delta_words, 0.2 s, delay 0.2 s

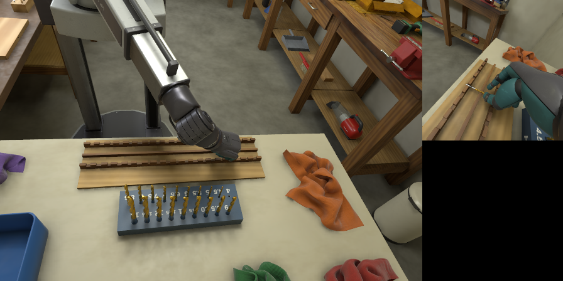R 126 620 496, -4 96 29, 99 -1 16, 0, tips 20 37 122, 21 60 122, 6 29 74, -9 26 81, -17 28 71. Base. Camera 1468, 11 75 65, 99 -15 0

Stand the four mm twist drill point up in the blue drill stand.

R left 3 down 11 near 3 tipnear 1 cw 4t500500500i500500500r500500500l500500500 B500500500
